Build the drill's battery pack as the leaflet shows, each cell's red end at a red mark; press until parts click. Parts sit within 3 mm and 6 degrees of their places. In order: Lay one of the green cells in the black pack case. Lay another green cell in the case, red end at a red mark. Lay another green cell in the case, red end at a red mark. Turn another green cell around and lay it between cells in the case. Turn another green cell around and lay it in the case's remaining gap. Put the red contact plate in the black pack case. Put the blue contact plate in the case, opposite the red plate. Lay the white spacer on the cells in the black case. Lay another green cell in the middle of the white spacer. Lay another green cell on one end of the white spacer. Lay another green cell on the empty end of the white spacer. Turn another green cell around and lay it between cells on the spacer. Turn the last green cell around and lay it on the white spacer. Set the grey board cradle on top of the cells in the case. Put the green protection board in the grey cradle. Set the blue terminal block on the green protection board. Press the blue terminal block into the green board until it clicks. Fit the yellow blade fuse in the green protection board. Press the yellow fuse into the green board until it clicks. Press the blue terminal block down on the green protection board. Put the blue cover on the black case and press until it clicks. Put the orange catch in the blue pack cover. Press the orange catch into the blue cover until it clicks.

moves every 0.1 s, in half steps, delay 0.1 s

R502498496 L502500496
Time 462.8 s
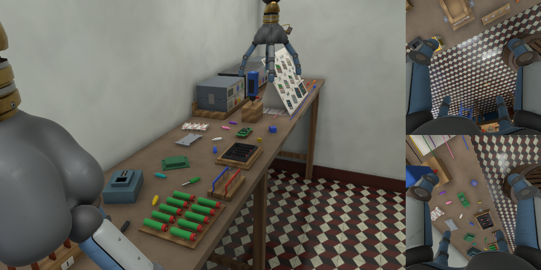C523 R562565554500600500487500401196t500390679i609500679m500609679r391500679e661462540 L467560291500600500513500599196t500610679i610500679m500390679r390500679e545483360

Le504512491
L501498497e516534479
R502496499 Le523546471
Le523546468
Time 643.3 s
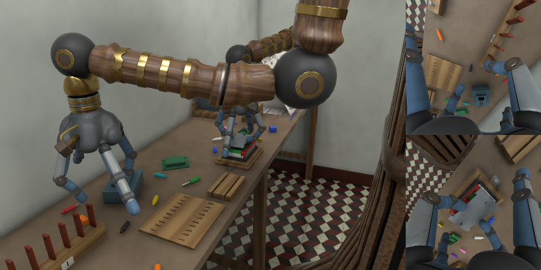C523 R527613500501600501411500546048t500465665i624500674m500532664r384500677e614517551 L441591396500600501424500435071t500545679i646500658m500455679r356500660e544534386

R500514500
R501506498t500505497i504500498m500493496
R503500500t500502499i501500499m500498499
R503494500t500499501i499500500m500501500
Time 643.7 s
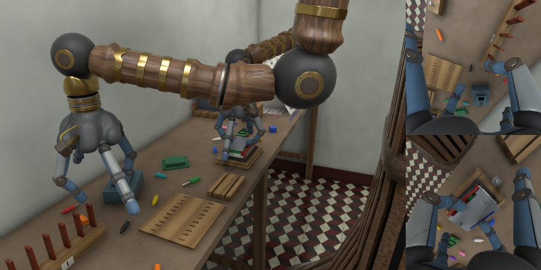C523 R526615500501600501411500546048t500465665i625500674m500533664r384500677e613517550 L441591396500600501424500435071t500545679i646500658m500455679r356500660e544534386

R502492501i499500501
R502490501t500498503m500503500
R503492500t500493508i509500494m500508507r488500494
R501494498t500495506i512500491m500507507r483500491
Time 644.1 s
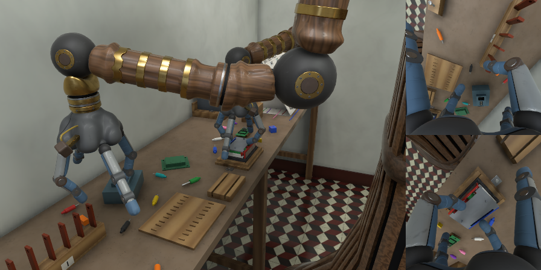C523 R527614500501600501411500546051t500464667i625500673m500534664r384500677e613517550 L441591396500600501424500435071t500545679i646500658m500455679r356500660e544534386

Rt500498502i515500489r483500490
Ri513500490m500501501r484500489
Ri510500492r486500489
Rr489500491
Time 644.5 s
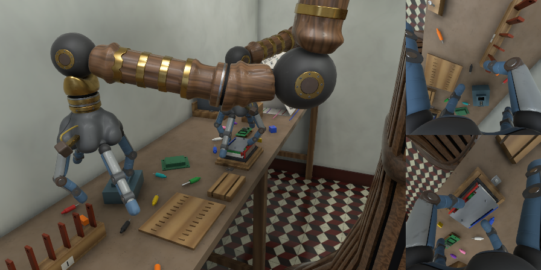C523 R527613500501600501411500546061t500460671i640500663m500541671r366500667e613517550 L441591396500600501424500435071t500545679i646500658m500455679r356500660e544534386

R503494500t500503497i504500497m500497496r493500494
R502476501t500505494m500496496
R502458510498502499500t500503498i499500500m500496499r500500501
R508444538498504499500t500499500i500500499m500498497r499500500
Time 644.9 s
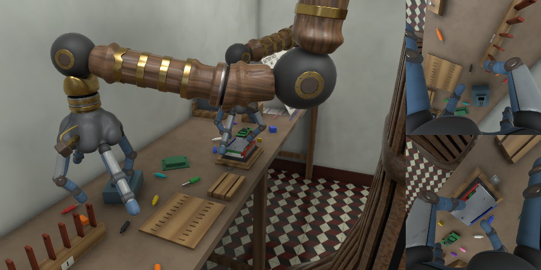C523 R526610500501600500411500547053t500464667i645500659m500537667r354500658e613516551 L441591396500600501424500435071t500545679i646500658m500455679r356500660e544534386

R515442567500506500500t500501498m500500499
R520458589500506500500t500502500i503500497m500495497r502500501
R521478600500508500500t500499500i505500495m500499498r500500499
R520490605500510500500t500500499m500499499r498500498
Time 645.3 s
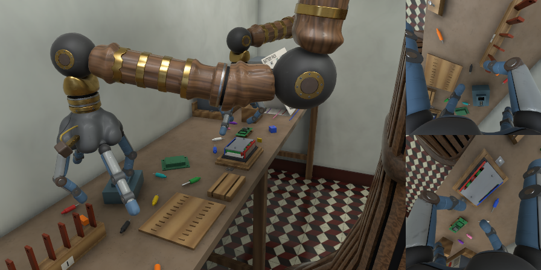C523 R529600516501600500414500550050t500465666i640500662m500534666r357500660e620511559 L441591396500600501424500435071t500545679i646500658m500455679r356500660e544534386

R521500606500510500500t500503498i504500497m500496498r498500498
R521510603500508500500t500501498i506500495m500501500r495500496
R519520599500508500500i505500496r497500497
R515536588500508500500i503500497r495500496
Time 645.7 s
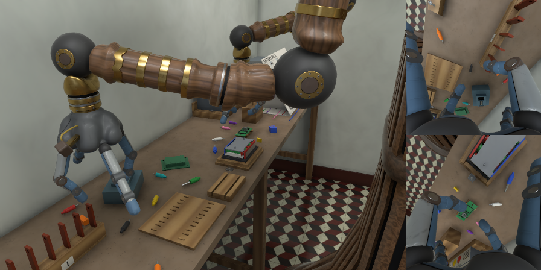C523 R534601539501600500417501556047t500466665i644500659m500533664r358500661e629504566 L441591396500600501424500435071t500545679i646500658m500455679r356500660e544534386

R514550574502508501500r495500496
R512554549
R508550525502504501500r497500497
R504538508
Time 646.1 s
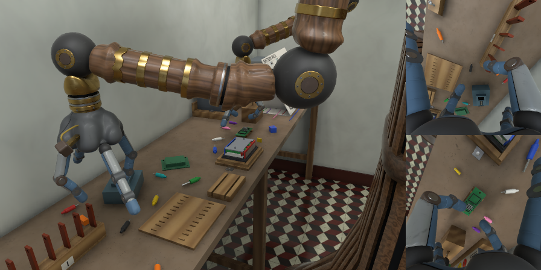C523 R536612553500600499420501560050t500465664i646500658m500535665r354500658e632503566 L441591396500600501424500435071t500545679i646500658m500455679r356500660e544534386

R502522501
R501508498
hold
R501498498
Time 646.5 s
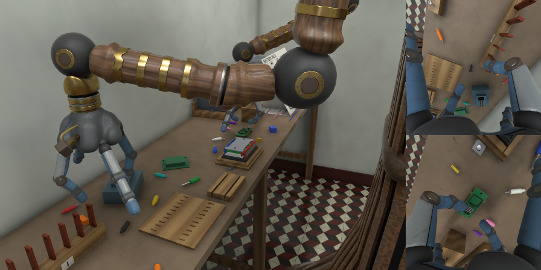C523 R536617554500600500421500561050t500465664i646500657m500535665r354500657e632505565 L441591396500600501424500435071t500545679i646500658m500455679r356500660e544534386

hold
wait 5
R503510497
R504520498
R507528498e488506495
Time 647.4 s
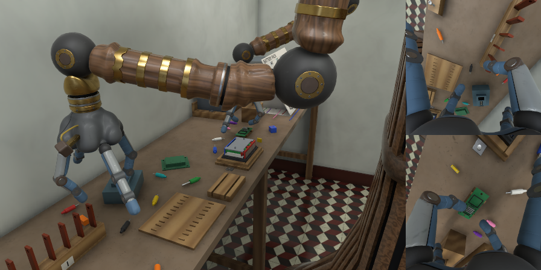C523 R537618554500600500421500561050t500465664i646500657m500535665r354500657e632505564 L441591396500600501424500435071t500545679i646500658m500455679r356500660e544534386

R507532498501502498500
R504530498
R501524498502500501500
R501516498
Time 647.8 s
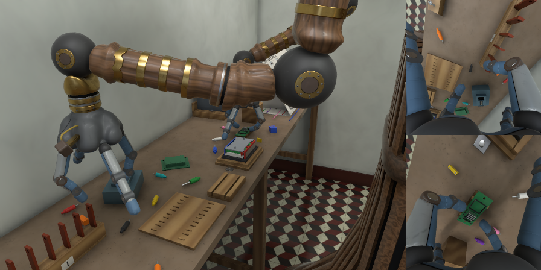C523 R537625554501600500421500561050t500465664i646500657m500535665r354500657e630507563 L441591396500600501424500435071t500545679i646500658m500455679r356500660e544534386

R501508498
R501502498
R501500498
Rt500503498m500498498
Rt500508498m500492498
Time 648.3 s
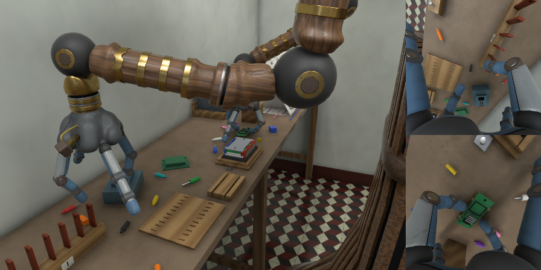C523 R537627554500600501421500561050t500465664i646500657m500535665r354500657e629508562 L441591396500600501424500435071t500545679i646500658m500455679r356500660e544534386

Rt500501500m500499500r501500501
Rt500501498i496500504m500496497r504500504
Rt500499500i500500501m500496500r500500501
Rt500502500m500495500
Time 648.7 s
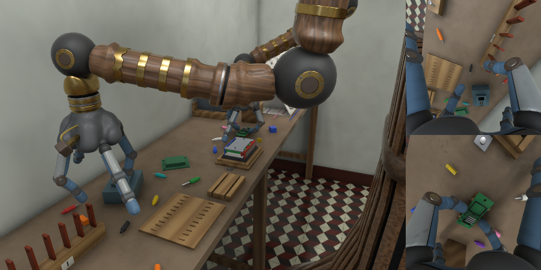C523 R537627554500600501421500561042t500469662i645500659m500530662r355500659e629508562 L441591396500600501424500435071t500545679i646500658m500455679r356500660e544534386

hold
Rt500504500i501500499m500497500
Rt500502499m500498498
Rt500503498i499500501m500495497r501500501
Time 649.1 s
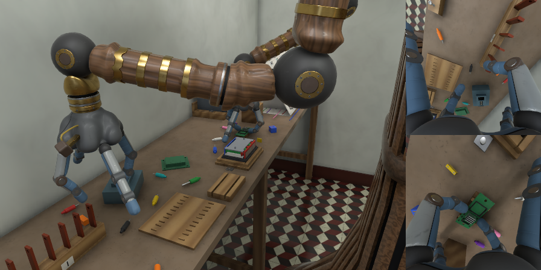C523 R537627554500600501421500561036t500471663i644500659m500527664r356500659e629508562 L441591396500600501424500435071t500545679i646500658m500455679r356500660e544534386

Rt500503497i494500505m500493495r506500505
Ri491500508m500494497r510500508
Rt500504498i491500507r509500507
Ri492500506m501494497r508500506
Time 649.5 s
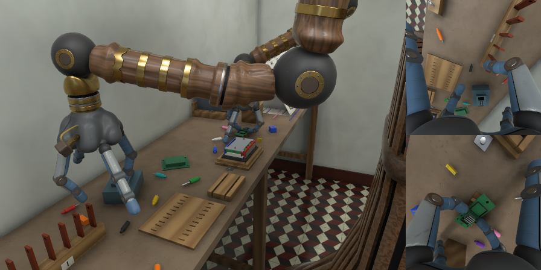C523 R537627554500600501421500561035t500471663i638500664m499526663r362500665e629508562 L441591396500600501424500435071t500545679i646500658m500455679r356500660e544534386

Ri494500504r508500505
R501496498i497500502r508500505
R501484498r507500504
R501468498r507500504
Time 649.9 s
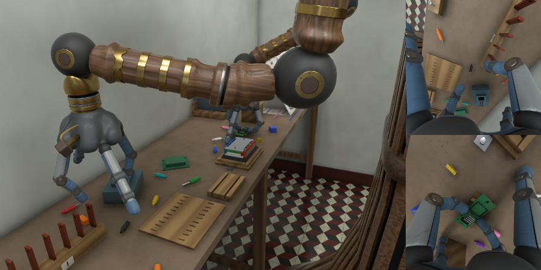C523 R537627554500600501421500561035t500471663i627500672m500526663r372500671e629508562 L441591396500600501424500435071t500545679i646500658m500455679r356500660e544534386

R499438492500498500500r507500504
R498414483500496500500
R495408462500494500500
R490418443498494499500r503500501e493484518
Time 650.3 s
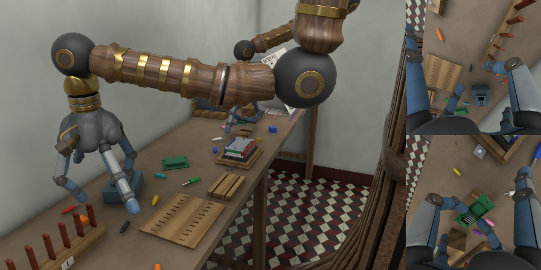C523 R537612552500600501420499560035t500471663i627500673m500526663r379500675e633504565 L441591396500600501424500435071t500545679i646500658m500455679r356500660e544534386

R484438422498492499500
R482458409501492498500
R481476398501492498500r503500501
R480490395500492500500
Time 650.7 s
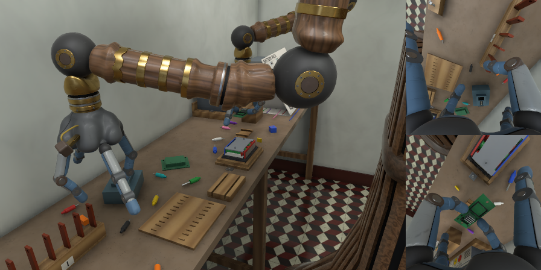C523 R533600535500600501417500555035t500471663i627500673m500526663r382500676e630503566 L441591396500600501424500435071t500545679i646500658m500455679r356500660e544534386

R482500397500492500500
R482508399500492500500
R483520405497492500500
R486532416497494500500
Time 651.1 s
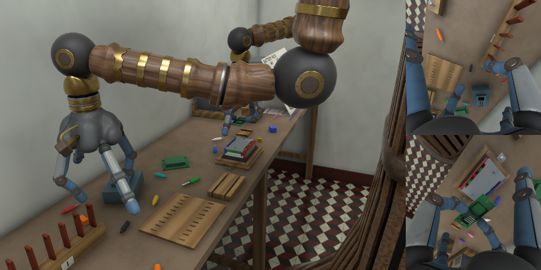C523 R529601512500600501413500550035t500471663i627500673m500526663r384500677e621510559 L441591396500600501424500435071t500545679i646500658m500455679r356500660e544534386

R490540440500496500500
R495542462500496500500
R498532480
R501520493
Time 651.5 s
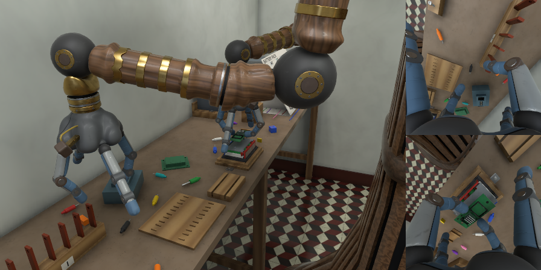C523 R527610500501600500412501547035t500471663i627500673m500526663r384500677e614516552 L441591396500600501424500435071t500545679i646500658m500455679r356500660e544534386

R501508498
R503502500
hold
hold
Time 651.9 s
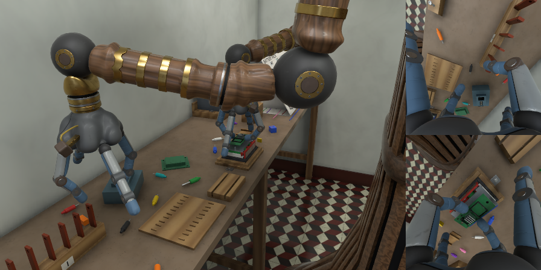C523 R527612500501600500412501547035t500471663i627500673m500526663r384500677e614517550 L441591396500600501424500435071t500545679i646500658m500455679r356500660e544534386

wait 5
R502504501502500501500
R502510501
R501514498502502501500
R501516498
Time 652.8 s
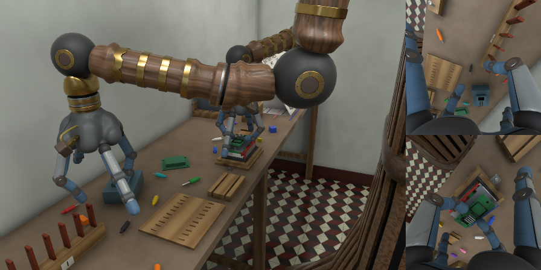C523 R527613500500600501412500547035t500471663i627500673m500526663r384500677e614517550 L441591396500600501424500435071t500545679i646500658m500455679r356500660e544534386

R501512498
R503506500
R503502500
hold
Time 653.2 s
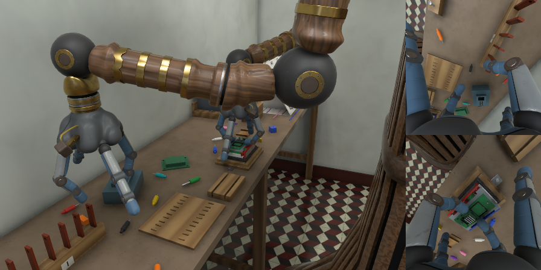C523 R527616500500600501412499548035t500471663i627500673m500526663r384500677e614518549 L441591396500600501424500435071t500545679i646500658m500455679r356500660e544534386

hold
R503500500
R504500501
hold
Rt500503498i502500499m500495498
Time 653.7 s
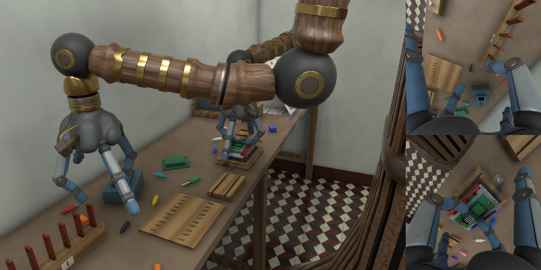C523 R527616500500600501412499548035t500471663i627500673m500526663r384500677e614517549 L441591396500600501424500435071t500545679i646500658m500455679r356500660e544534386

Rt500501499i501500500m500498499
Rt500499500m500501500
Rt500498500m500502500
Rt500497500m500503500
Rt500495501i507500495m500507500r489500494
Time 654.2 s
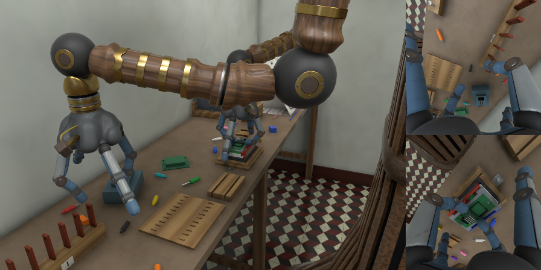C523 R527616501500600501412499548036t500471663i627500672m500526663r384500677e614517549 L441591396500600501424500435071t500545679i646500658m500455679r356500660e544534386

Ri512500492m500507501r481500489
Ri510500493r480500488
Ri513500489r482500488
Ri508500494r489500492
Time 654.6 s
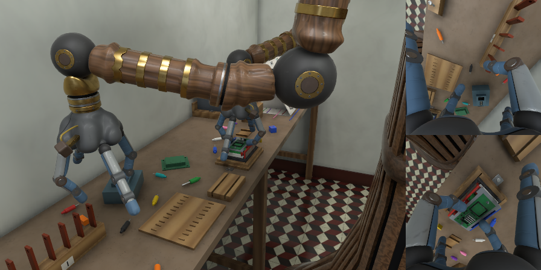C523 R527616501500600501412499548047t500466664i633500668m500533663r371500670e614517549 L441591396500600501424500435071t500545679i646500658m500455679r356500660e544534386

Rt500499500r492500493
Rt500499501i508500493r495500496
Ri505500495
Rt500499501
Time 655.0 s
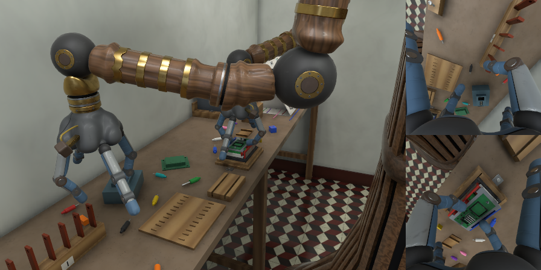C523 R527616501500600501412499548049t500466664i643500661m500534664r356500659e614517549 L441591396500600501424500435071t500545679i646500658m500455679r356500660e544534386

hold
R503498500
R503490500
R503476500t500499501
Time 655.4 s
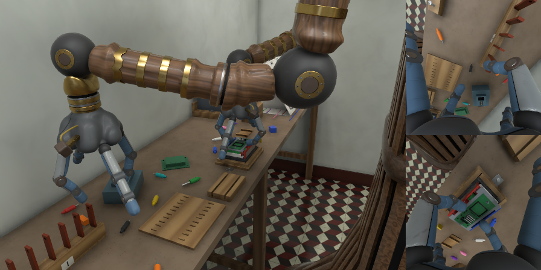C523 R527616501500600501412500548049t500466664i646500657m500534664r354500658e614517550 L441591396500600501424500435071t500545679i646500658m500455679r356500660e544534386

R503454500
R505436504t500501500
R513428516
R524432533
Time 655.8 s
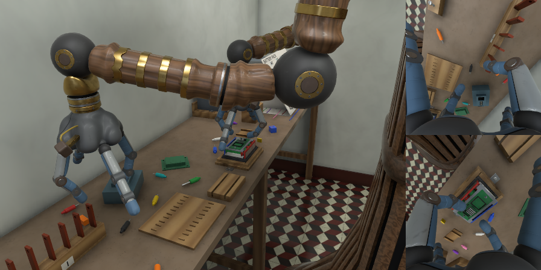C523 R528607501500600501412499548050t500465665i646500657m500534664r354500658e616515552 L441591396500600501424500435071t500545679i646500658m500455679r356500660e544534386

R536454548
R542478559
R539494553498500499500
R530502543
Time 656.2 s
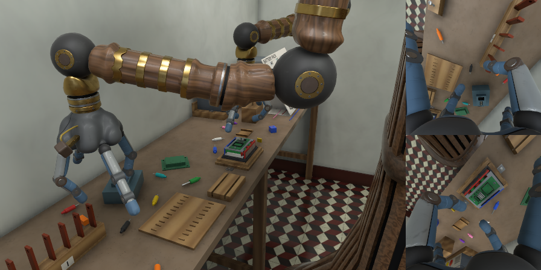C523 R533597509499600501412499548049t500466665i646500657m500534664r354500658e624509561 L441591396500600501424500435071t500545679i646500658m500455679r356500660e544534386

R520506527
R513508513
hold
hold
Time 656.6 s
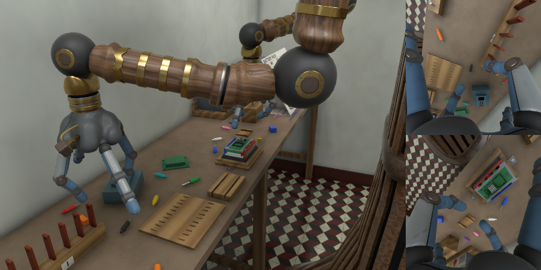C523 R539598517500600500412500548049t500466665i646500657m500534664r354500658e629505565 L441591396500600501424500435071t500545679i646500658m500455679r356500660e544534386

R501498498
hold
Rt500499500m500501501
Rt500490506m500510507
Rt500471514m500533516
